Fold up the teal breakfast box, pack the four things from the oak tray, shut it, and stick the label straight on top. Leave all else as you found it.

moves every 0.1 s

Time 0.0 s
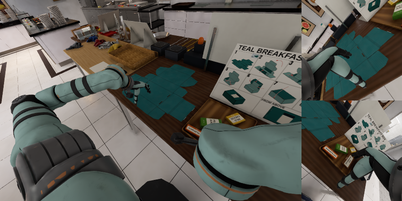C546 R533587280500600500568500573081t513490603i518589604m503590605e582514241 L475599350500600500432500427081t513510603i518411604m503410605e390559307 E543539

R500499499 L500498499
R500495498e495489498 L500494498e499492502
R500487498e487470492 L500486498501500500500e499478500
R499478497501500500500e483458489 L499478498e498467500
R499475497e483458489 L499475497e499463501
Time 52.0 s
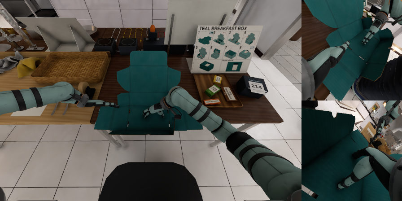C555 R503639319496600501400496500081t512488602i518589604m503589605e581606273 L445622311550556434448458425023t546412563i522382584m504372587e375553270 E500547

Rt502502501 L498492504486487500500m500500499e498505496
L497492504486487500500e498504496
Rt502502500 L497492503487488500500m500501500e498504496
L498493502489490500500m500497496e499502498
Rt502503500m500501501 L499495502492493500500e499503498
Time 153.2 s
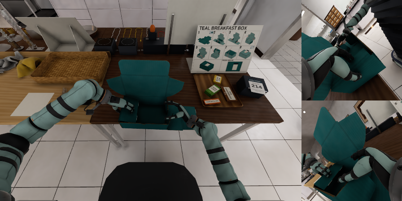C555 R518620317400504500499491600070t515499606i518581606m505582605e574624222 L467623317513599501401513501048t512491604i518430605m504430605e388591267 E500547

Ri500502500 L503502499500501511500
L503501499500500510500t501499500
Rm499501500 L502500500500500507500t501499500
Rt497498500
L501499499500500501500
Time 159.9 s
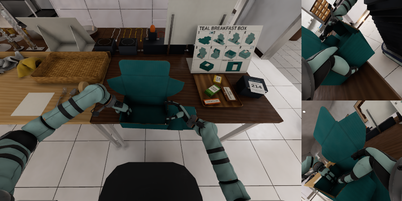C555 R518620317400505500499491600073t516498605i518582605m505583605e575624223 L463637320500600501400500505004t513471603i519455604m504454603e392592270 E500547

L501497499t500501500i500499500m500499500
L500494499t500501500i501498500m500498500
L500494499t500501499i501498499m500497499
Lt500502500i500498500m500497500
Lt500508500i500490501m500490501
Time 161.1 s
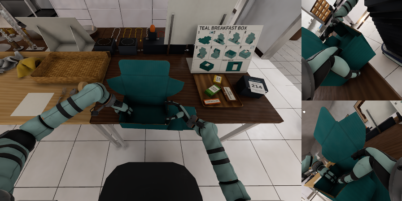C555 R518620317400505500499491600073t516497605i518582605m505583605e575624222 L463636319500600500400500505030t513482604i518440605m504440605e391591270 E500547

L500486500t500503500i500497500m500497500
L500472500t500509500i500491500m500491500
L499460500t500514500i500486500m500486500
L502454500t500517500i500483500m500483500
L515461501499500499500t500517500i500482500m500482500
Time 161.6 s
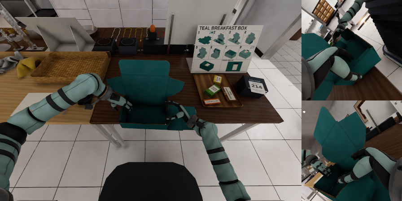C555 R518620317400505500499491600073t516497605i518582605m505583605e575623222 L463620320500600501400500505055t513494604i518426605m504426605e388583274 E500547

R501499499 L530473502499500498500t500516499i500485499m500484500
R508493498500501500500 L542487502500500497500
R517487496500504499500 L546499502500500497500t500506499i500496499
R532488492500509497500t499498500i500501500 L534519500500500498500e527521507
R544493488500511493500 L518536499e519528494
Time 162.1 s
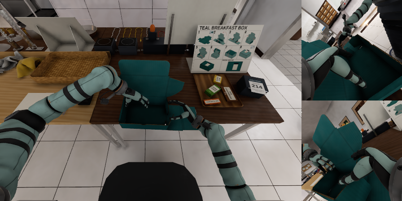C555 R526617315401507507506492599074t513496605i518582605m504583605e579622216 L482617320503600499400503505081t513511603i518411604m504411605e399585283 E500547

R535497488500506493500t500499500 L506533498
R514499494500501496500 L501516498501500499500
hold
L499500500
hold
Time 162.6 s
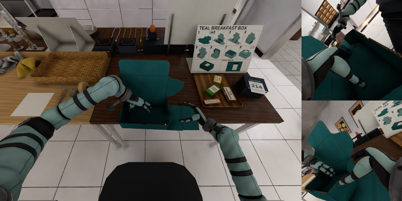C555 R535617313402514512511491599076t513495605i518583605m504583605e584620212 L484626321504600500400504505081t513511603i518411604m504411605e402591281 E500547

R500499498
hold
hold
R508499494500498496500 L500509499
R517500489499496492500 L499520499
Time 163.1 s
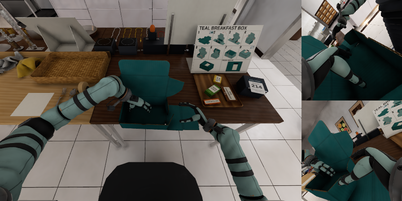C555 R537617312402517511509491599076t513495605i518583605m504583605e586619211 L484627321504600500400504505081t513511603i518411604m504411605e402592280 E500547

R517502486499491490500 L500526499
R512504485500487489500 L500526499
R510505485499485489500 L500521499
R509505485499485489500 L500514499
R509505484499485489500 L499506499
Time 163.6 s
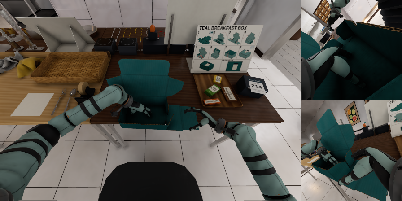C555 R544620303407536489485493599076t513495605i518583605m504583605e601611214 L484639321504600500400504505081t512512603i518411604m504411605e404597277 E500547

R509505484499485489500 L498505499
R509505486499484488500 Lt501498501
R508505486499484488500 Lm500500501
R508506485499485488500 Lt501497501
R508505485499485489500e514486511 Lt501497501
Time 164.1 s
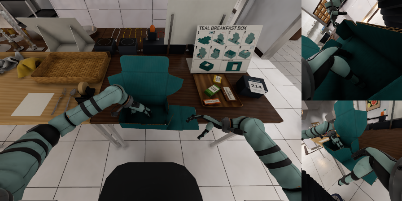C555 R549625294424554463457501590076t513495605i518583605m504583605e612602220 L484639321504600500400504505081t512512603i518411604m504410605e404597278 E500547

R508505485499485489500e513487511
R507505485499485489500 Lt501496501
R506504488499488490500
R505502491499491493500
Lt502495502
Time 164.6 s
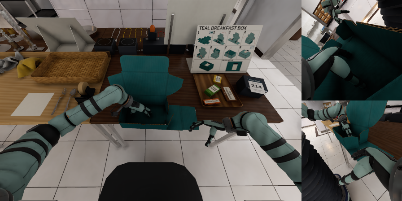C555 R554628287446565447438512578076t513495605i518583605m504583605e618595225 L484639321504600500400504505081t512512602i518411604m504410605e404597278 E500547

R500499499500499499500
hold
Lt502495502
hold
Lt502495502m499501501
hold
R498499500 Lt502494502
hold
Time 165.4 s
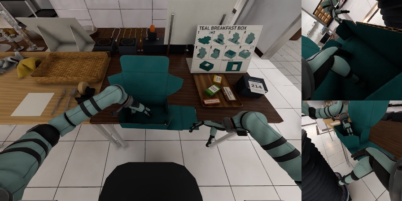C555 R554628286447566446437513577076t513495605i518583605m504583605e619595225 L484639321504600500400504505081t513511603i518411604m504410605e404597278 E500547

hold
hold
Rt504502501i500502499m500501500
Rt527519500i501509497m500508500
Rt546543489i503525488m500521497
Rt545564473i504532480m500534489
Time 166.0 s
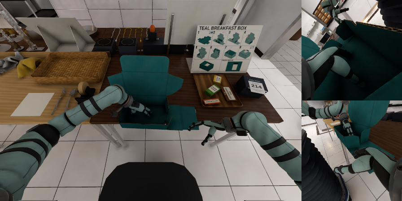C555 R554628287447566446437513577066t548519602i519599599m504597605e619595225 L484639321504600500400504505081t513511603i518411604m504410605e404597278 E500547

Rt517572460m500536482 Lt502494502
Rt493556466m500521487 Lm499502500
Rt482532481i501506494m500509493
Ri501504496m500505495
Rt491505498
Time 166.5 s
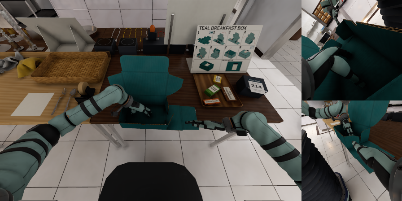C555 R554628287447566446437513577026t551585564i522620582m504627588e619595225 L484639321504600500400504505081t513511603i518411604m503410605e404597278 E500547

R494501501t495503499 Lm499502501
R484505502499500500500t497502499 Lt502493502
R476508503498501501500
R471508503498502501500
R472505507497501502500
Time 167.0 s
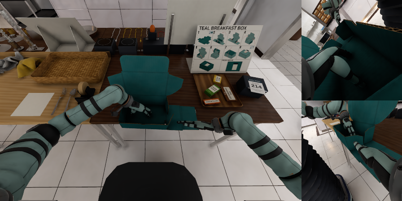C555 R543632288445563445438514577025t547587563i523620582m504628586e615600229 L484639321504600500400504505081t513511603i518411604m503410605e404597278 E500547

R478500515494498503500t501500500e487511527
R483497518492495503500
R484497517492493503500 Lm499503501
R485497514492493503500t498501500 Lt502492502
R485496510492493503500t497501500
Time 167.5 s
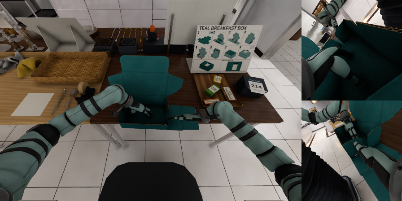C555 R534631296449550430429521567025t547587562i523620582m504628586e609603246 L484639321504600500400504505081t513511603i518411604m503410605e404597278 E500547

R485496507493493502500
R485496505493493501500t499500500
R485496501493492501500t501500500i500501499 Lm499503502
R483496497494491501500
R484496493495492501500i500501499 Lt502491503
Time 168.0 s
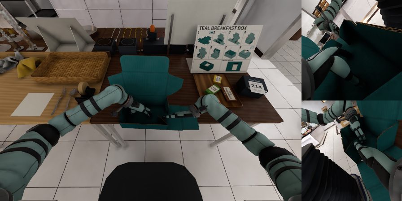C555 R526629296460539417419527552025t547587562i522621581m504628586e603603259 L484639321504600500400504505081t513511603i518411604m503410606e404597278 E500547

R487497489496493500500i500501499 Lm499504501
R490498487497493500500
R491498487497494500500
R497498495499498500500
R507500509502504500500
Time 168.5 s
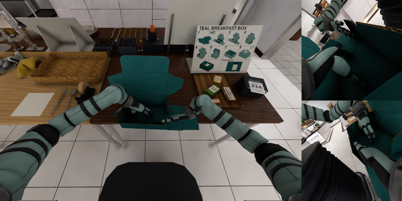C555 R523629292466535413415529545026t547587562i522622580m504629586e600603262 L484639321504600500400504505081t513510603i518411604m503410606e404597277 E500547

R515501515506510500500
R520502512508512499500e512502479
R523502504510513498500
R524502497511513498500 Lm499505500
R524502492510512498500
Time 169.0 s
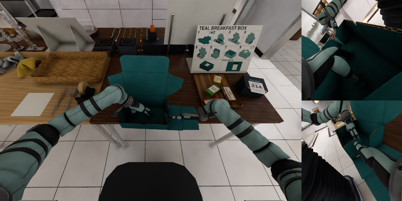C555 R534631296449550431429521568026t547587562i522622580m504629586e607603249 L484639321504600500400504505081t513511603i518411604m503410605e404597278 E500547

R525499490508512498500
R525494492504514501500
R526487498498515505500
R522485503499513507500 Lt503492502
R517488504505511507500e498503475
